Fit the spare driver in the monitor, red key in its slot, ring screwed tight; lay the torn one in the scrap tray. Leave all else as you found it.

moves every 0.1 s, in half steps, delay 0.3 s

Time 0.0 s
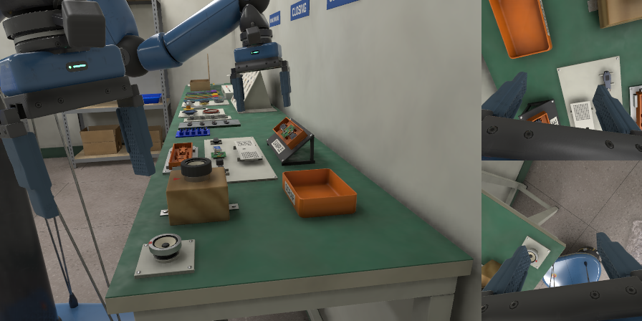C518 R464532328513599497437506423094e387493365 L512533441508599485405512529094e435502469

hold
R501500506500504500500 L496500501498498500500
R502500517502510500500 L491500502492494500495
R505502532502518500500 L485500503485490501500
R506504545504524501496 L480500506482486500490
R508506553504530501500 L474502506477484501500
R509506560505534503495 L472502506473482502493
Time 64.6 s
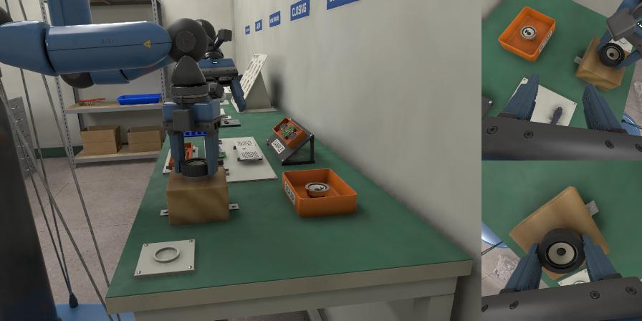C518 R477555405500600500595500470056e398489395 L492533445528571436409500460062e397509477

R500498502500530498500
R500498502500542500500
R500498500500548500500
R499498498500538500500
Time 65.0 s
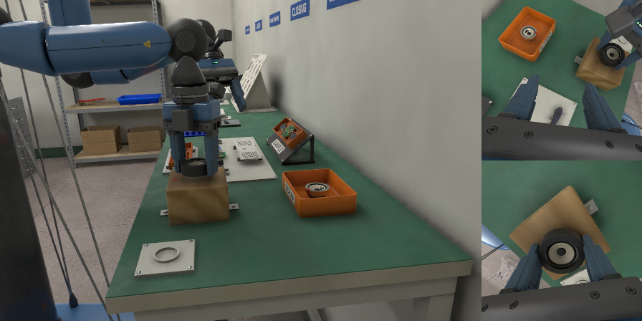C518 R477555405500600500593500464056e398490395 L492533445528571436409500460062e397509477

R498498500500528500510
hold
hold
hold
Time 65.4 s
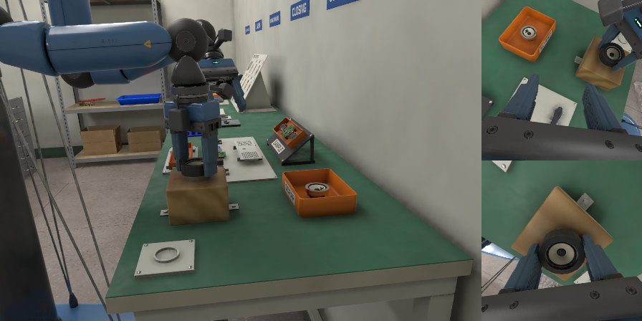C518 R477555405500600500582500443057e398489395 L492533445528571436409500460062e397509477

R500500500
hold
hold
hold
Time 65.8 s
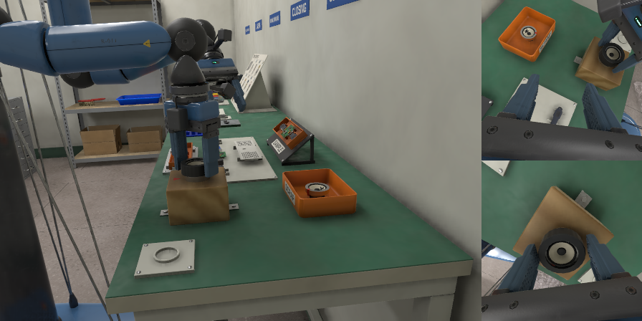C518 R477555405500600500580500440067e398489395 L492533445528571436409500460062e397509477

R500482500
R499462498500500498500
R496448483500500490500
R494442466498500481500
R492448447498500473500
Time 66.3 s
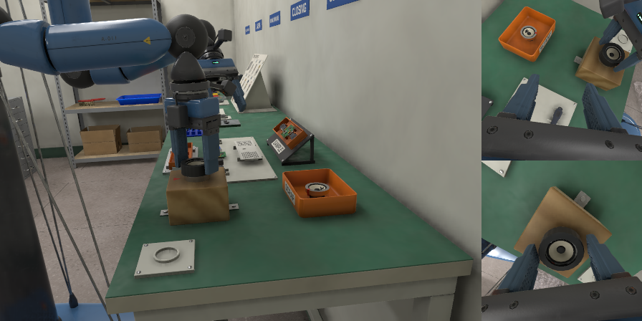C518 R477550404502600500580499440067e397490395 L492533445528571436409500460062e397509477

R489460432497500467500
R488468427496500464500
R488470427496500464500
R489470434496500466500
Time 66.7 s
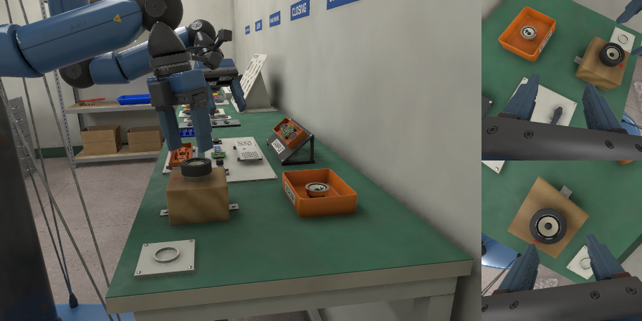C518 R475540394520598499578483440067e385498390 L492533445528571436409500460062e397509477

R491474442497502470500
R493480457497502477500
R495486470497500485500
R497494485
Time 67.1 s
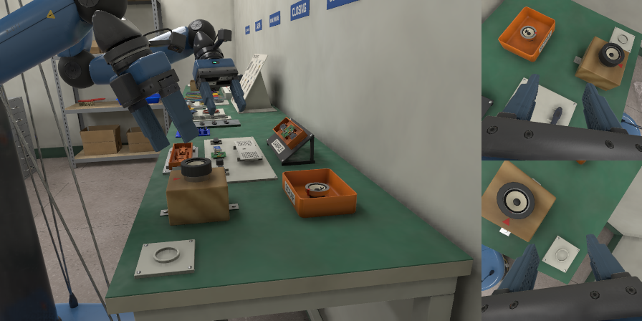C518 R473534380544590496571463440067e371504386 L492533445528571436409500460062e397509477

hold
R502500500500500500500
hold
hold
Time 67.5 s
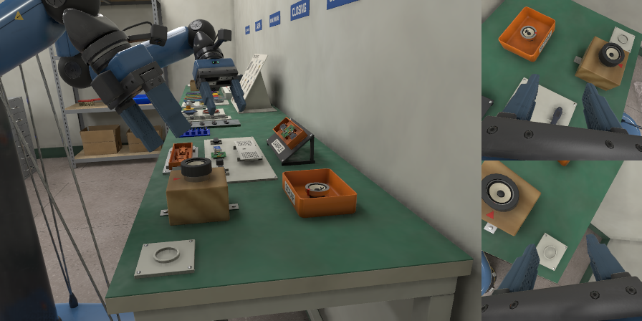C518 R472532376550587495568458440067e367505386 L492533445528571436409500460062e397509477

hold
hold
hold
hold
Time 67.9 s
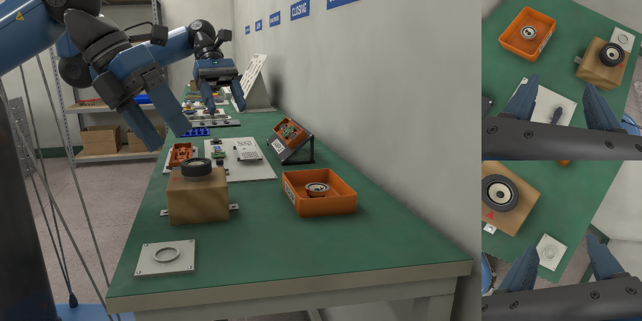C518 R472532376550587495568458441067e367505386 L492533445528571436409500460062e397509477

hold
hold
hold
hold
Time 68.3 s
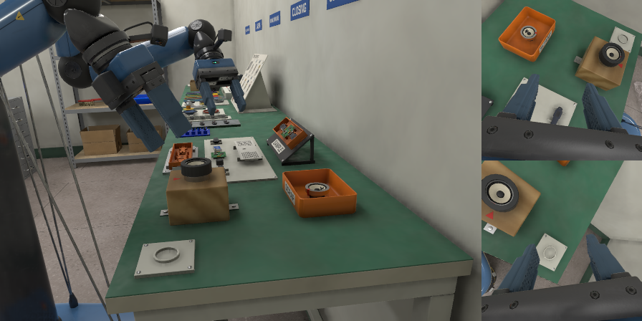C518 R472532376550587495568458440067e367505386 L492533445528571436409500460062e397509477

hold
hold
hold
hold
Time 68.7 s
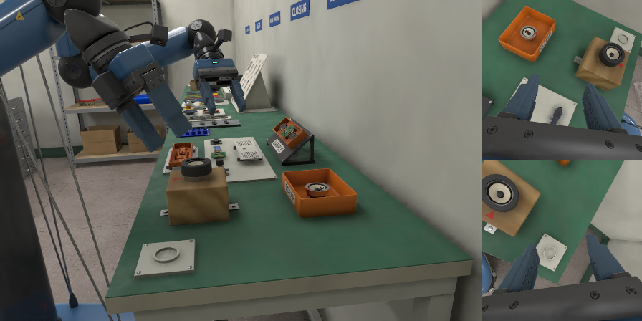C518 R472532376550587495568458440067e367505386 L492533445528571436409500460062e397509477

done
